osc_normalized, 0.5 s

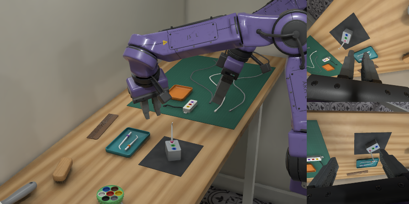R 394 13 193, 32 16 -93, -28 96 7, 94. L 491 245 216, 12 -34 -93, 67 72 -18, 20. Camera -55 1132 776, 46 -76 -46, -86 -51 -2

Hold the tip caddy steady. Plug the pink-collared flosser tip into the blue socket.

[0.110, 0.160, -0.231, 0.071, -0.236, 0.193, -1.00, 0.079, -0.201, -0.142, -0.207, -0.157, -0.490, 0.58]
